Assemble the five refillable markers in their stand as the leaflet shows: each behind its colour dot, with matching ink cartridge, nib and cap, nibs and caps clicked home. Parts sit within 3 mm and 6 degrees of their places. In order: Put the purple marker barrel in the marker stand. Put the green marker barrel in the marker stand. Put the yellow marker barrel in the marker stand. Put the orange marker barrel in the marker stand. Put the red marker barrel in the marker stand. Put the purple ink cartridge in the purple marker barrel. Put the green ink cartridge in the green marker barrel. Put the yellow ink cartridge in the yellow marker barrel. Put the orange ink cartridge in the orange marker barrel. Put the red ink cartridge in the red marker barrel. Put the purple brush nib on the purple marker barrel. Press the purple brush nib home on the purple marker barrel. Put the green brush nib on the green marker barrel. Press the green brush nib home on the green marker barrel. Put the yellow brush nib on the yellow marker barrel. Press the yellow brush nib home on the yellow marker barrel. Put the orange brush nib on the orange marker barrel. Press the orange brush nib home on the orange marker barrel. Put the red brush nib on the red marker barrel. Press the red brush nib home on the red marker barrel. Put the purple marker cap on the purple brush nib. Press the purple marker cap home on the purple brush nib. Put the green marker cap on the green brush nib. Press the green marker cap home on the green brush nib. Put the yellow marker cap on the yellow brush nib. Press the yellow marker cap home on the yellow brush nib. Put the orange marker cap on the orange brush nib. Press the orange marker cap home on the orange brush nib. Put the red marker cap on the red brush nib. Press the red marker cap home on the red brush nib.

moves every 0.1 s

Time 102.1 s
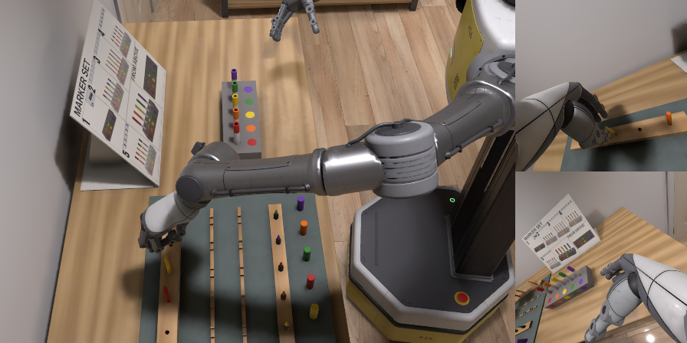C552 R523754568491543410411538527104t509490633i525612635m506613635r489613631e618717661 L453755399500600501592500539022t515469634i525430635m507430635r489457571e555671386

L496516483499497501500
L499510495
hold
hold
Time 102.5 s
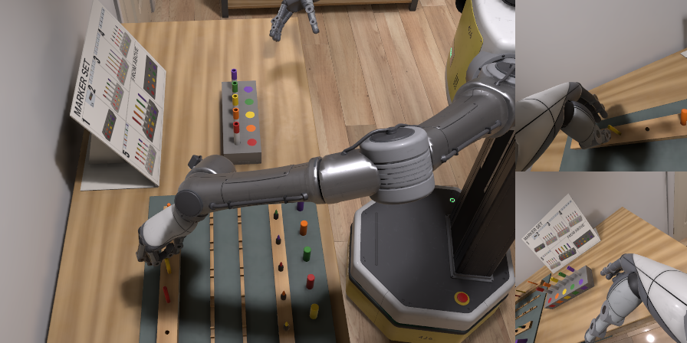C552 R523754568491543410411538527104t509490633i525612635m506613635r489613631e618717661 L453759396500600500592500540022t515469634i525430635m507430635r489457571e554674385

L501498500500500500500
L501499500
hold
hold
hold
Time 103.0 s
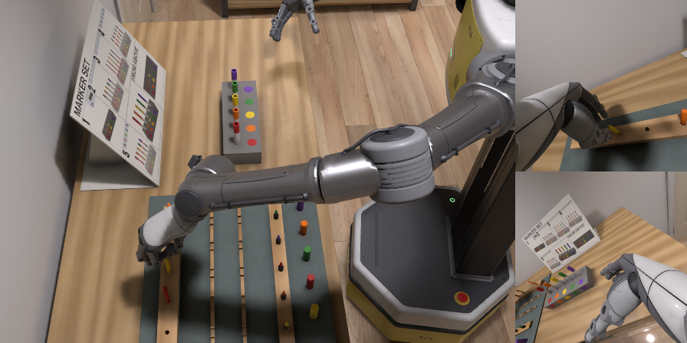C552 R523754568491543410411538527104t509490633i525612635m506613635r489613631e618717661 L453759396500600500592500540022t515469634i525430635m507430635r489457571e554674385

L502498501
L502498502
hold
hold
